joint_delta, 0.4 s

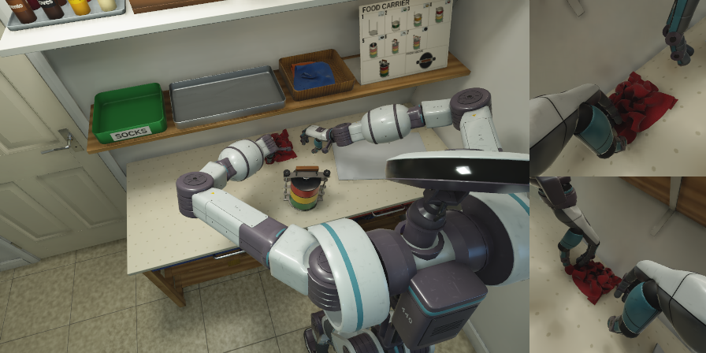R joints 103 35 -118 98 25 -35 82, 771 -41 895, 18 8 -98, 89 41 20, 42, tips 21 27 153, 30 89 154, 6 89 155. L joints 90 40 -102 88 41 -44 66, 805 161 841, 2 0 -100, -99 13 -2, 28, tips 22 -34 152, 30 -82 154, 6 -83 154. Torso joints 531. Base. Camera -142 396 2036, 57 -13 -81, -25 -97 -2

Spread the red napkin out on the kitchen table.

R500500500500500500500501t500500500m500500500 L483492503485483506507503t500502501i500498500m500500500 B500500500
